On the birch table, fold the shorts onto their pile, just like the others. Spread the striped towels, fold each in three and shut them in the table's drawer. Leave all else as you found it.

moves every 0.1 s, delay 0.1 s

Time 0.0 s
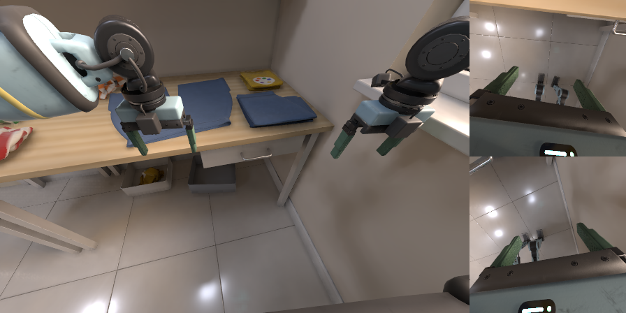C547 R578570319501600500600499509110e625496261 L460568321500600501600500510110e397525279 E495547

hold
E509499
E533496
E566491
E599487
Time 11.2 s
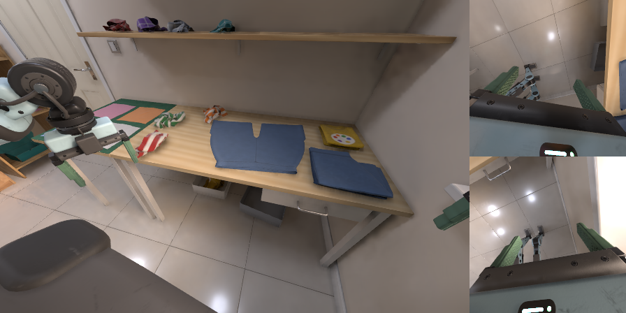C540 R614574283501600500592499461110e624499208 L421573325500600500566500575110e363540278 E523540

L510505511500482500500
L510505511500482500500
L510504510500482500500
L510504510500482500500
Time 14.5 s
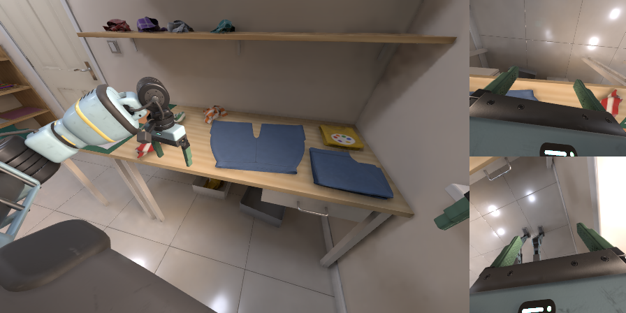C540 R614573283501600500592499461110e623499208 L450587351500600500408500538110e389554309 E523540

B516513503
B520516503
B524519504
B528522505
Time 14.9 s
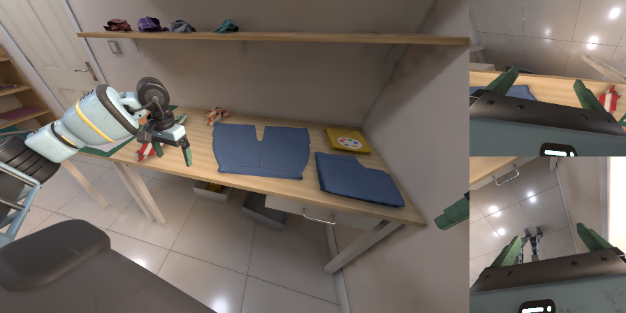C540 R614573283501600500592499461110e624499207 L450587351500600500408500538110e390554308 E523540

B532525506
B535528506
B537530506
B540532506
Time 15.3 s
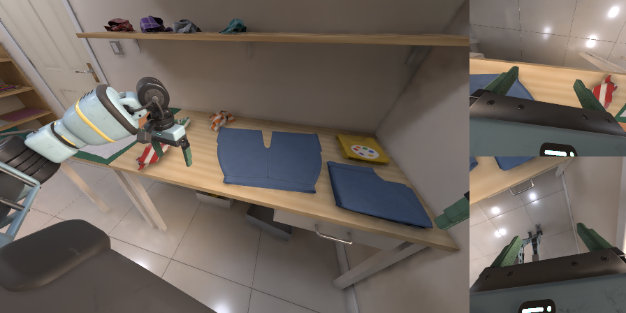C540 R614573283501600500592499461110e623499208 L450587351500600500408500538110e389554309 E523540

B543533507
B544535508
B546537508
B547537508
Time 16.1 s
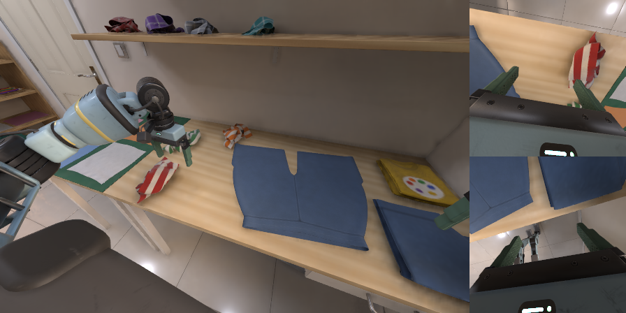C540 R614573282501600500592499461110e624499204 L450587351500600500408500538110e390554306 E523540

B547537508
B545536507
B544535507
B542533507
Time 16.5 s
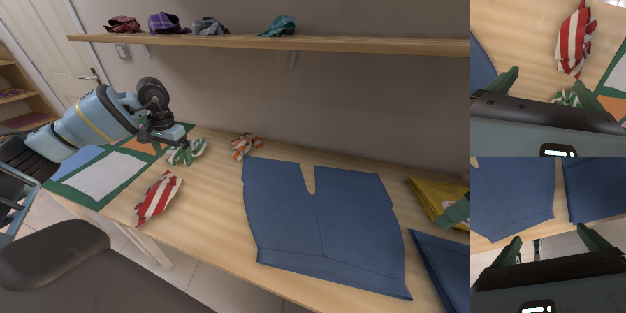C540 R614573282501600500592499461110e624499205 L450587351500600500408500538110e390554306 E523540

B539531507
B536529506
B533526505
B529523505
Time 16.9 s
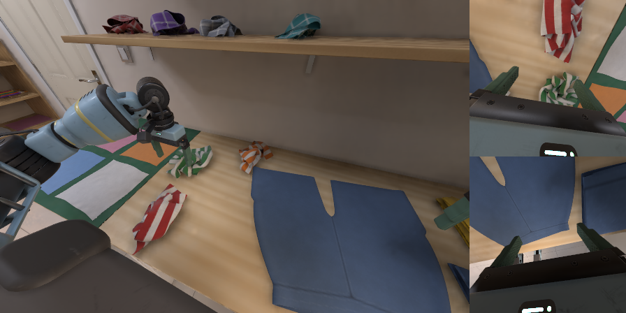C540 R614573282501600500592499461110e624499205 L450587351500600500408500538110e390554307 E523540

B526520505
B522518504
B518514503
B514511502
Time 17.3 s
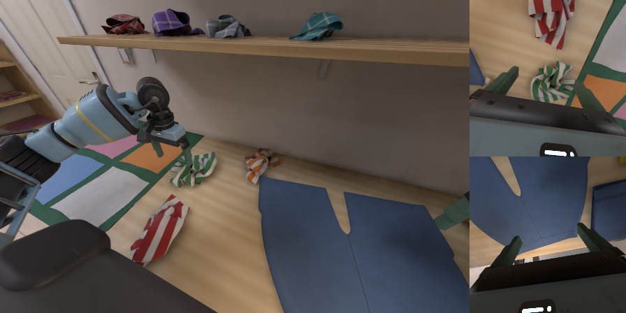C540 R614573282501600499592499461110e624498206 L450587351500600500408500538110e390554308 E523540

B509507501
B505504501
hold
hold
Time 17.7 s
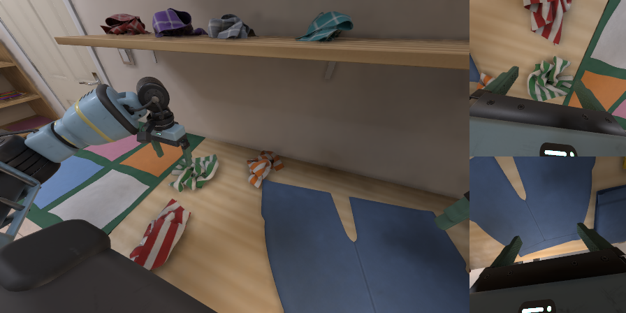C540 R614573282501600500592499461110e623499208 L450587351500600500408500538110e389554309 E523540

hold
hold
hold
E498501
E481510
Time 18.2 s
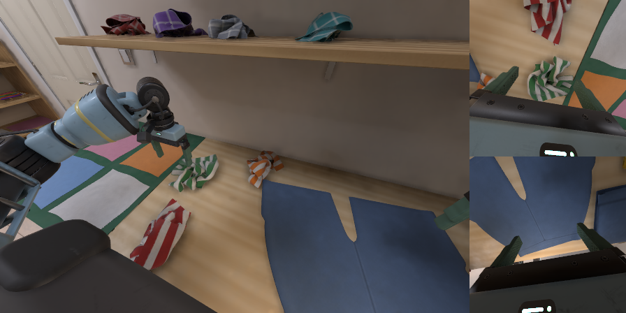C540 R614573283501600500592499462110e624499208 L449587351500600500408500538110e389554309 E523540

E452524
E422539
E405547
E410545
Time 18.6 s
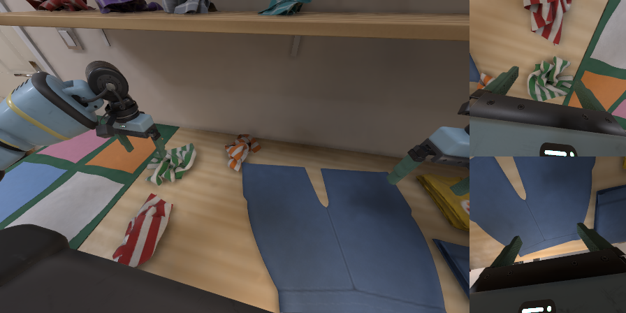C546 R600571307501600500598499482110e625496236 L425585338500600500401500517110e375552284 E510546

E436532
hold
hold
hold
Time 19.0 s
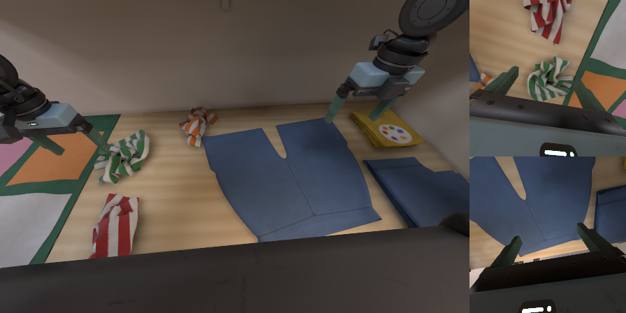C554 R576569332501600500600499510110e619494271 L398582315500600500401500490110e365550250 E495554

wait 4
R501500500
R503500499500501500500
R508500498500503500500
R512500497500504500500
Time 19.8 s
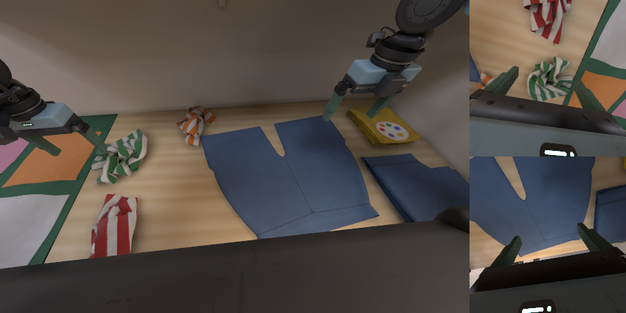C554 R576569332501600500600499509110e620494271 L398582315500600500401500489110e365550249 E494554

R517500496500505500500
R521500495500507500500e511502487
R524502493500508500500e512502484
R525503491500509501500e515505482
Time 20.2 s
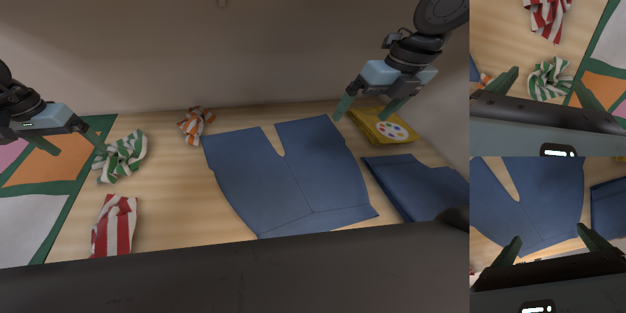C554 R583569331501600500600499501110e624495267 L398582315500600500401500489110e365550249 E494554

R527505489500511502500e517508480
R528507487499511502500e518510479
R528510484499511502500e519514478
R526513482498512503500e520517477
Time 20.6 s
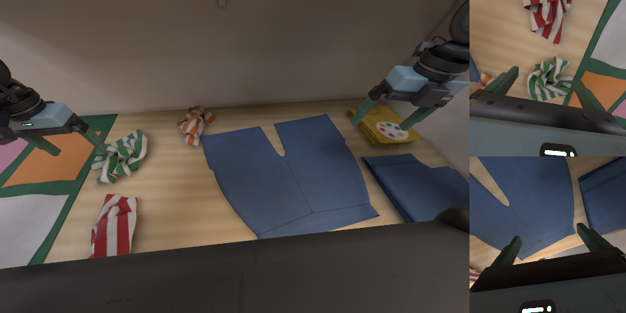C554 R597571325498600500599502484110e633500256 L398582315500600500401500489110e365550249 E494554

R523516481497512504500e519521479
R518520480497512505500e518523479
R512524479496511507500e518529480
R506526479496510507500e516532483
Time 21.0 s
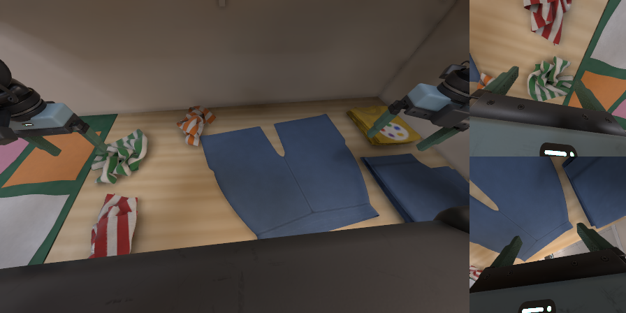C554 R606579316490599497593508465110e642512247 L398582315500600500401500489110e365550249 E494554

R499529480495508508500e514535486
R491530481495507508500e512539489
R482531482494505509500e509543495
R475530485494503509500e506542499
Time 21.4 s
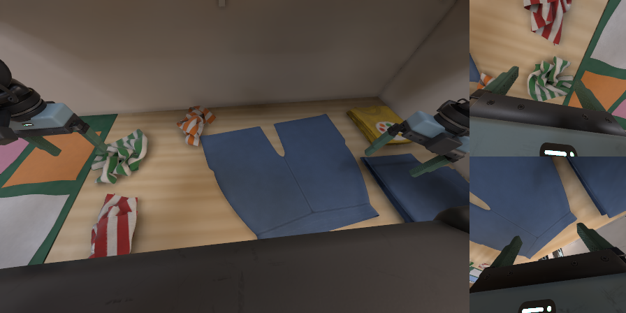C554 R605591308478597492587516454110e647524242 L398582315500600500401500489110e365550249 E494554

R468529486494501509500e503542505
R461526488494498508500e499543511
R455522489495496508500
R451519490495494507500e492539520
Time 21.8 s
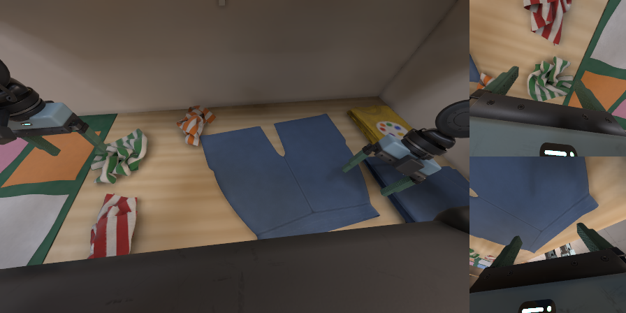C554 R591603302465592484584523451110e648543244 L398582315500600500401500489110e365550249 E494554

R449517489495492506500e488537525
R448511490496491505500e485531529
R448507488497490503500e482526532
R451504487498488501500e480521534
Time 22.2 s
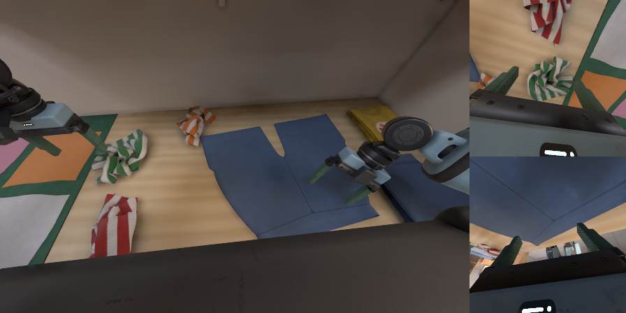C554 R566611296459587472587528460110e640562259 L398582315500600500401500489110e365550249 E494554

R454502486499487500500e478516535
R457501486501487499500e477510535
R462499485501486498500e476505535
R468499484502486497500e474501534
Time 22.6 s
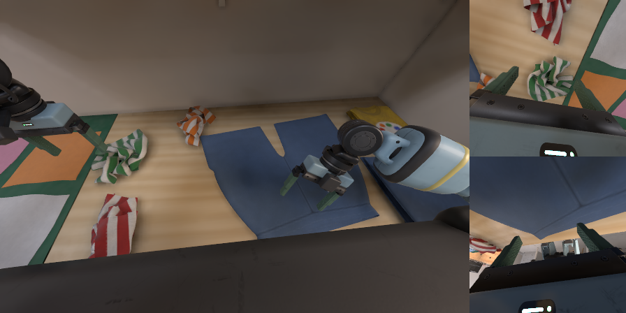C554 R546612290466587464594527478110e630567275 L398582315500600500401500489110e365550249 E494554

R472499485503487495500e474497533
R477499486504488494500e475495530
R482499487504489494500e476491527
R487500488504489494500e477489524
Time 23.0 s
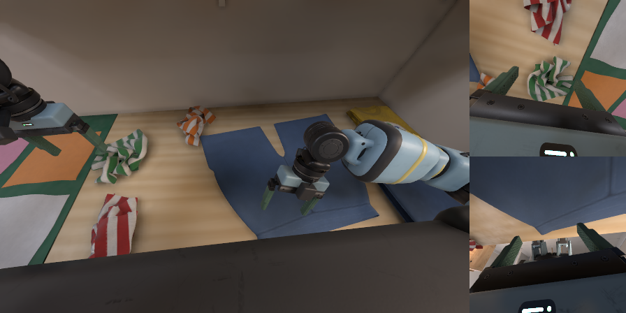C554 R535612284479590463598521496110e621566285 L398582315500600500401500489110e365550249 E494554

R490500490505490494500e478487522
R493501492505491494500e480487519
R496501493504492494500e481488516
R497500494504493495500e483488514
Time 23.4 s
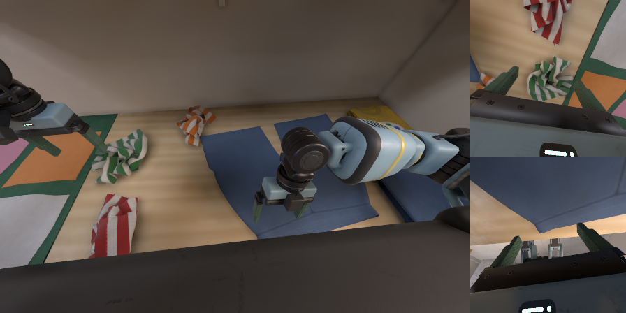C554 R530612280493594467599511513110e611560295 L398582315500600500401500489110e365550249 E494554

R499500496504494495500e486489511
R500501498504496496500e488490508
R500501498503497497500
R500501498502498497500
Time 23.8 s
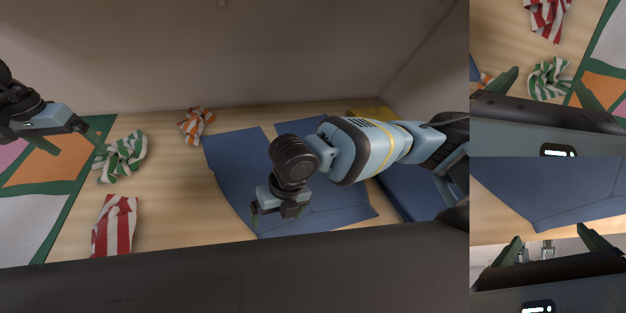C554 R529612278503596473598503522110e604555300 L398582315500600500401500489110e365550249 E494554

R500500499501498498500e495495504
hold
hold
R500501499 L507503504502500500500
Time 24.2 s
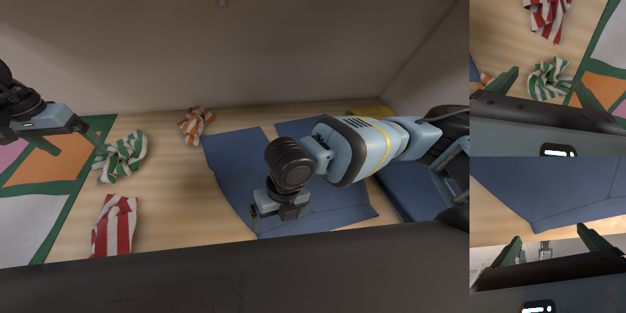C554 R530612277507597475597500525110e602554302 L398582315500600500401500489110e365550249 E494554

R499502499500500500494 L515508508504499501494
R498503498 L523512512505499501500
R498504498500500501497 L527514515506498501495
R498505498 L530515516507498501500
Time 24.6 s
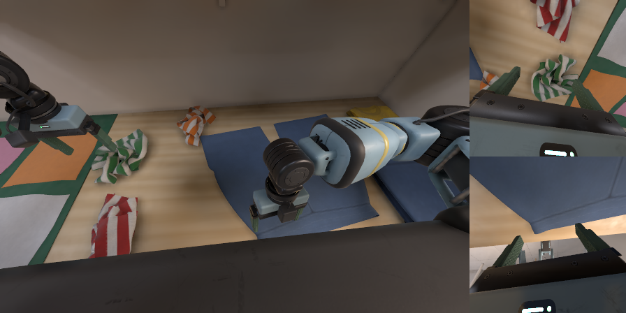C554 R529613277507597475597500525104e601554302 L404585318499600505401500489104e367552252 E494554

R499505498500500500496 L530515516507498501496
R498504497 L530515516507499501500
R498504497500500500497 L530515516507499501496
R498505497 L530515516507498501500
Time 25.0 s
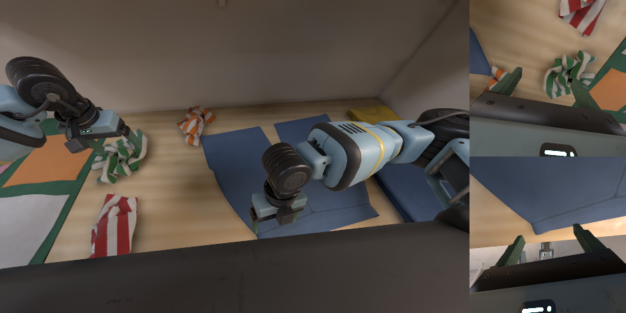C554 R528615276506597475597500525097e600556302 L417592326497599515401499486097e372556259 E494554

R498505498500500500496 L530515516507498501497
R498504498 L529515516507498501500
R498504498500501500497 L529515516508498501496
R498504497 L530514515508499501500
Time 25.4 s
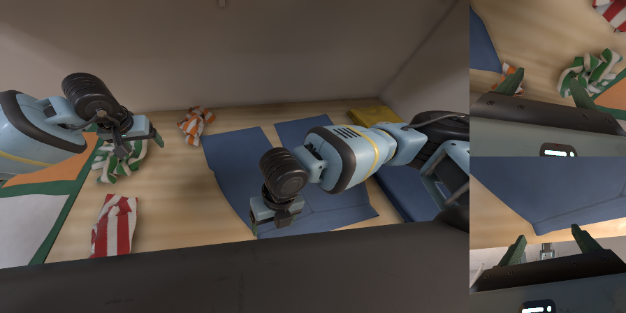C554 R527617274506597475597500525087e599558302 L432600334495596527402499482086e381563269 E494554

R498505497500500500496 L530514515507499501497
R498505498 L529515516507498501500
R498504498500500500496 L530515516507498502496e522508516
R499504497 L530514516507499502500
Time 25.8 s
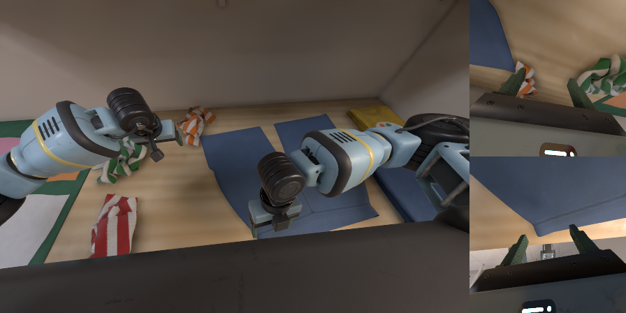C554 R526619274506597475597500524083e598559302 L443605340492593536402499480083e388567274 E494554

R499505497500500500497 L529513516507499501496
R498505498 L529515515507498501500
R498504498500500500496 L530515516508498501497
R498504498 L530514516508499501500
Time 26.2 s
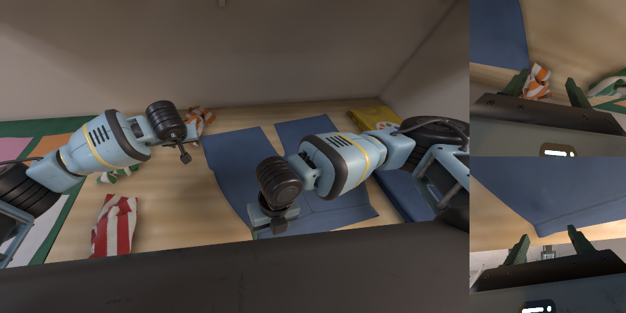C554 R526621272506597475597500524072e597561302 L458613348489588546403499478072e402572282 E494554

R498504497 L529513515507499501500
R498504498 L523511512506499501500
R499503499 L517508509504499501500
L509504505502499500500
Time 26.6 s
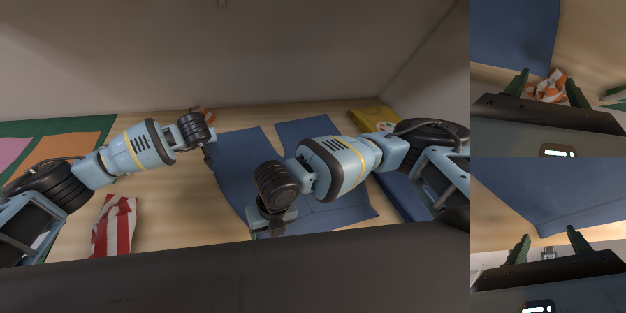C554 R525623271506597475597500524072e596562302 L469618354486583555403500476072e412576285 E494554

R500500499500500500497 L503501501501500500497
R500500499500500500497
hold
hold
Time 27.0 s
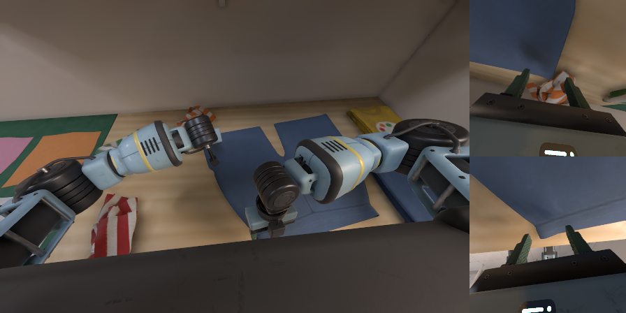C554 R525623271506597475597500524069e596562302 L471619355486582556403500475069e413576285 E494554

hold
R500502500 L501504501
R501504499 L501508501
R501507498 L502511501
R502509498 L503513501
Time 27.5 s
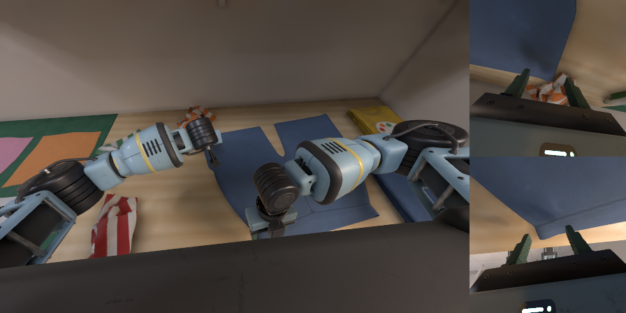C554 R525625270506597475597500524069e596563302 L471622356486582555403500475069e414577285 E494554

R502509498 L503515501
R501508498 L503515501
R501507498 L503512501
R501506499 L501509501
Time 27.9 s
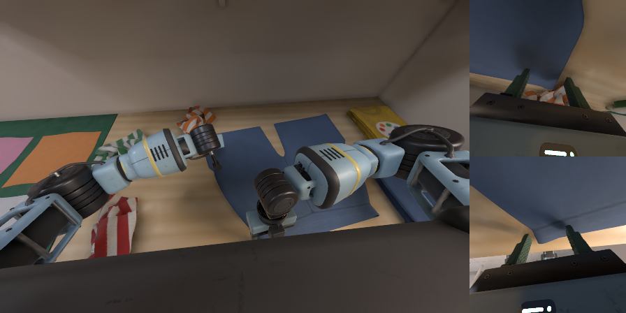C554 R526628270506597475597500524069e597565301 L473627356486582555403500476069e416579284 E494554

hold
R500501500 L500506499
hold
hold
R500502500500500501500 L500507500
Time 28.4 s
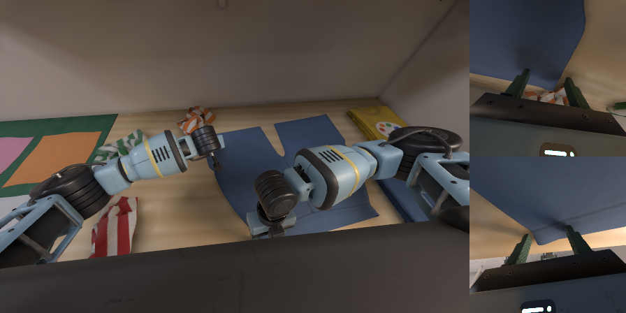C554 R526629270507597475597500524069e597566301 L473628356486581556403501475069e416580284 E494554

R500503500 L500508500
hold
R500503500
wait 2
R500502500499500501492 L500506499498500501493
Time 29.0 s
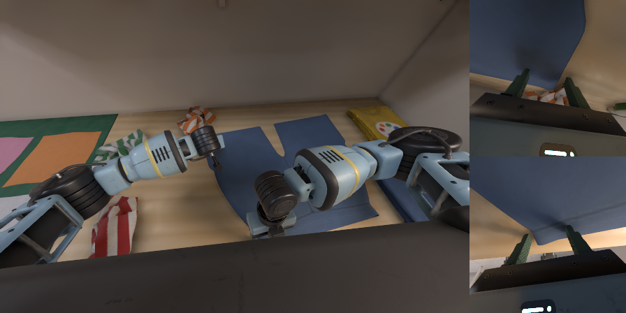C554 R526630270507597476597500525069e597566301 L473628357487581557403501476069e416580284 E494554

R500501500499500501484 L500504499498500501484
L498503500
L497503500499500502497
R499502499500500501497
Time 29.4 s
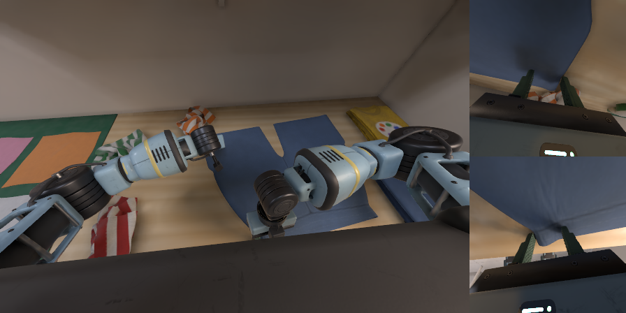C554 R526629270507597475597500525053e597566301 L473627356487582556403502476053e416580284 E494554

hold
hold
R499501500499500500493 L498503499499499501494
hold
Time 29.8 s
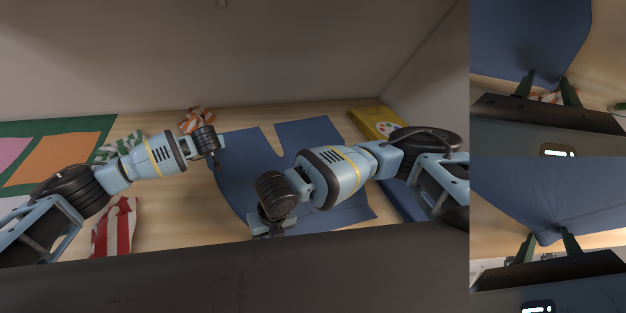C554 R526629270507597475597500525044e597566301 L473627356487582556403501476045e416580284 E494554

L498504500499500501497
hold
R500502500500500501500
R500502500500500501491 L498503500499500501493
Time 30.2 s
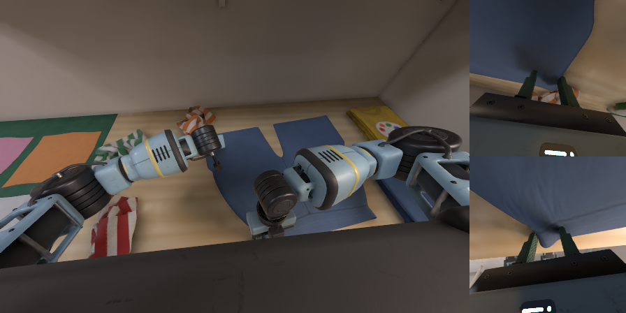C554 R526629270507597475597500525044e596566301 L473627356487582556403501476042e416580284 E494554

hold
hold
hold
R499502499500500501491 L498504500500499501490
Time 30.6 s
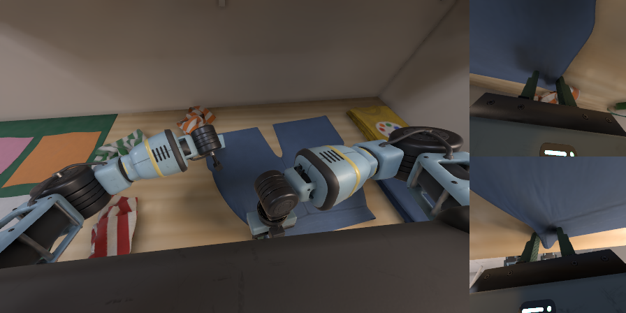C554 R526629270506597475597500525035e597566301 L473627356487582556403501476035e416580284 E494554

hold
R499502499499500500500
hold
hold
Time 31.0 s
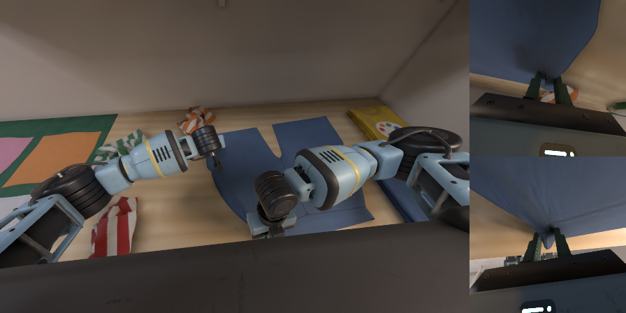C554 R526629270507597475597500525026e597566301 L474627356486581556403501475026e416580284 E494554

R500502500500500501490 L497504499499500500492
hold
hold
hold
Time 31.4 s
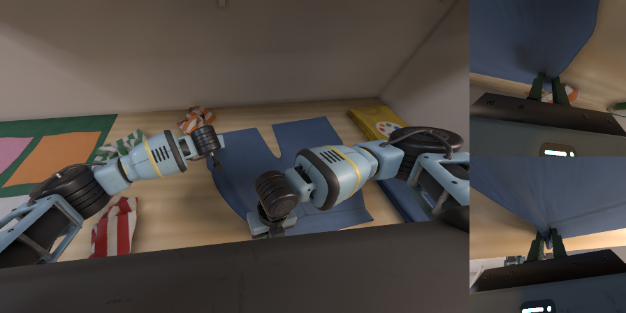C554 R526629270506597475597500525017e597566301 L473627356487581556403501476019e416580284 E494554

R499502499499500500493 L499504500499500501491
hold
hold
R500502500500500501495 L499504499499500501494
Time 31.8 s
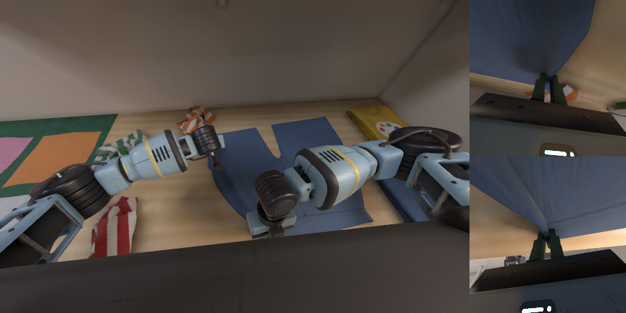C554 R526629270506597475597500524010e597566301 L473627356486581556403501476011e416580284 E494554

R500502500500500501495 L499504499499500500494
hold
hold
hold
L498504500499499501490
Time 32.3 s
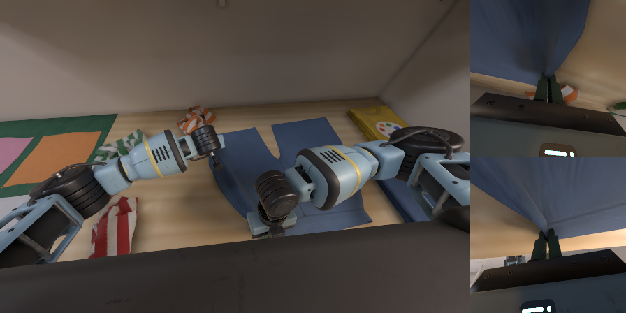C554 R526629270506597475597500524006e597566301 L473627356487581556403501476005e416580284 E494554

hold
hold
L499504499499500500500
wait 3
R500497500 L499498501
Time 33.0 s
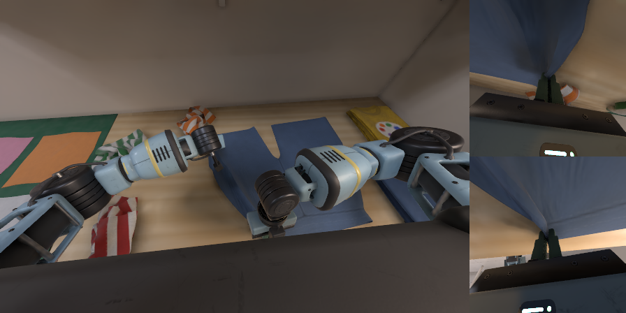C554 R526629270506597475597500524006e597566301 L473627356486582556403500475004e416580284 E494554

R499493501 L500492502
R499488502e499490503 L502483504
R500485502 L503477505
R500485503 L504475506
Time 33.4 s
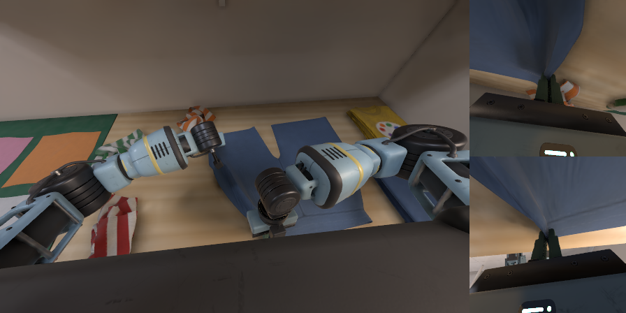C554 R526625270506597475597501524006e597562302 L474622357486582556403500475004e417577286 E494554

R501487503 L505477506501500501500
R501488503 L507477507502500501500e505486508
R501489504 L508477506502500500500
R502489505 L509477506502500500500
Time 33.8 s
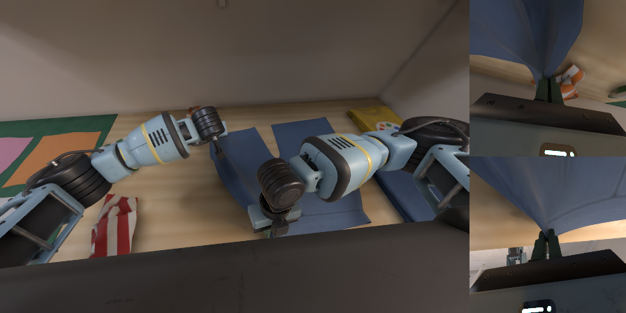C554 R526620272505597475597501524006e598559302 L477612360486581557403500475004e419571289 E494554

R502490505500500500490 L509478507
R503491505 L510479507501500501500
R503493505 L511479507502500501500
R503495504 L510483506
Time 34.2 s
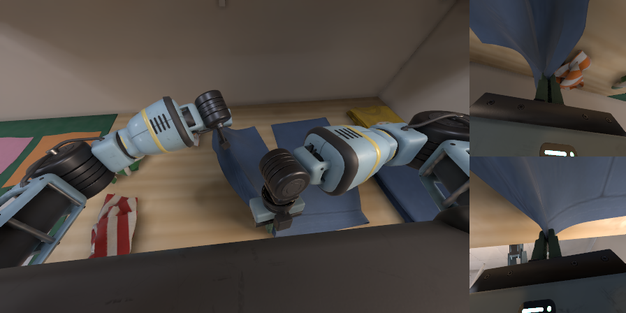C554 R527616274505597475597501524006e599557302 L480603362485580558403500475004e423568292 E494554

R502496503 L508487505501500500500
R501498502 L504493502501500500500
R500500501 L501498501
hold
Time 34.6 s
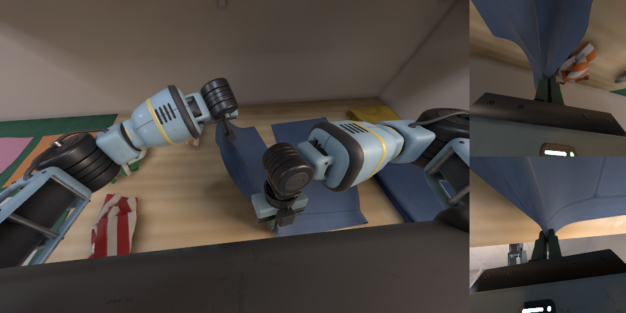C554 R528614275505597475597501524006e601556302 L484597364485579559403500475004e427565293 E494554

hold
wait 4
B500497498
B502492496
B503486493
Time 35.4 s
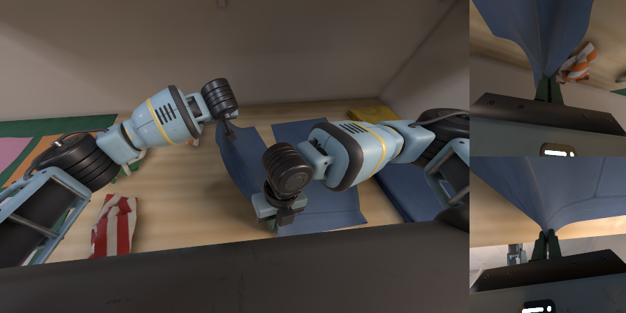C554 R528614275506597475597501524006e601556302 L484597364485579560403500475004e427565293 E494554

B504481491
B505476489
B506473487
B507470485
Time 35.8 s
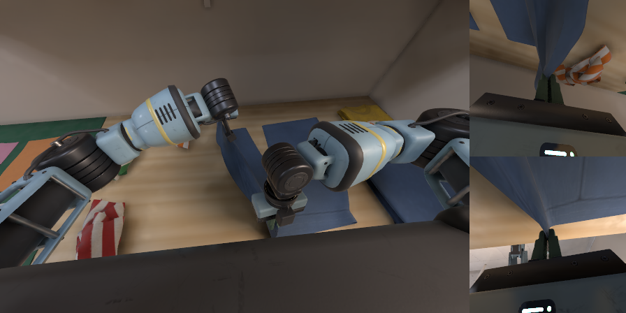C554 R528614275506597475597501524006e603556302 L484597364485579560403500475004e429565294 E494554

B508467483
B508465483
B508465482
B508465482
